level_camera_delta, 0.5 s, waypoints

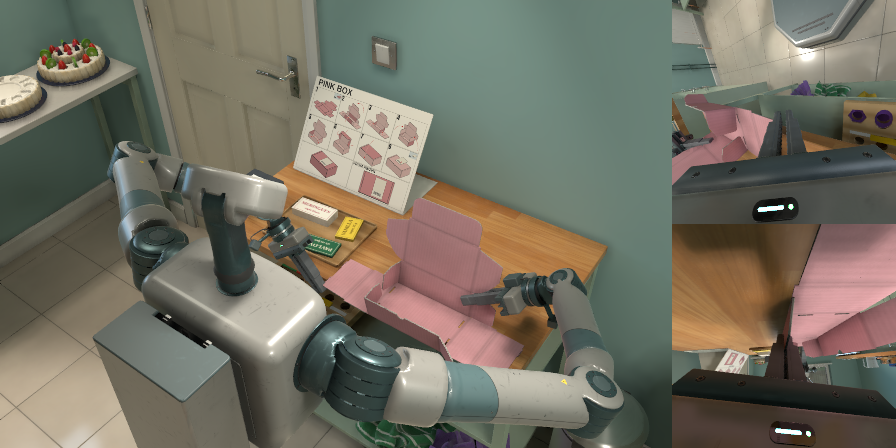R 257 1251 1187, -73 54 43, -60 -19 -77, 3. L -109 1304 1299, 51 77 -39, -61 64 46, 8. Base. Camera 1301, -3 64 77, 100 5 0

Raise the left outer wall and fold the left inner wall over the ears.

R493501495514500489497 L545401490511499510554 B500500500
